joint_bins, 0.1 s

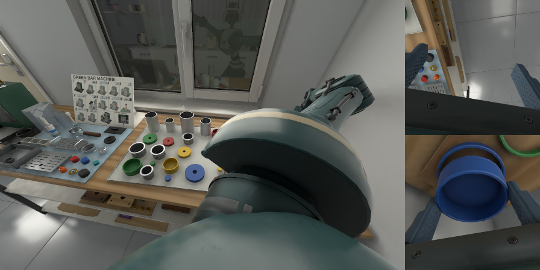R joints 75 115 -126 39 130 -52 18, -86 -851 69, -7 -25 -97, 97 -23 -1, 85. L joints 121 13 -99 73 -60 97 -121, 480 31 352, 0 0 -100, 0 100 0, 110. Torso joints 320. Base. Head -60 40. Camera 72 -74 517, 38 -66 -64, -87 -50 0

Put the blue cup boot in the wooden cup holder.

132 126 124 126 128 129 128 172 128 128 128 128 128 128 128 255 128 128 128 128 128 128
